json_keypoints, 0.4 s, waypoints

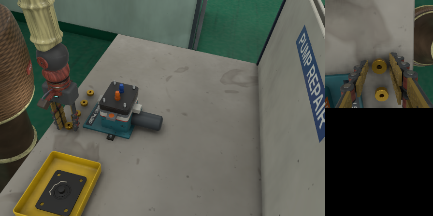R 352 -220 25, 0 0 -100, -92 40 0, 40. Camera 524 -852 737, 16 69 -71, 99 -13 10
{"arm": {"points": [352.1, -219.3, 145.3, 379.1, -231.4, 25.2, 324.2, -207.7, 25.4]}}

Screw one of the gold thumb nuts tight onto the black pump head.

{"arm": {"points": [352.3, -219.5, 145.2, 367.4, -226.5, 25.2, 336.3, -213.1, 25.3]}}
